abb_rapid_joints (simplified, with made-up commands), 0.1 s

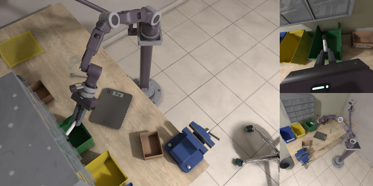R joints 48 57 30 55 133 -29 32, 696 -380 161, 58 -42 -69, -63 -77 -6, 15. Camera 1073 -124 1092, -48 4 -87, 5 100 2
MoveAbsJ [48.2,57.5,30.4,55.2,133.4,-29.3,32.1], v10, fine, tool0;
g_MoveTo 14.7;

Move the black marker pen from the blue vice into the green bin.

MoveAbsJ [47.0,60.3,29.0,50.3,134.4,-30.8,33.7], v200, fine, tool0;
g_MoveTo 9.0;
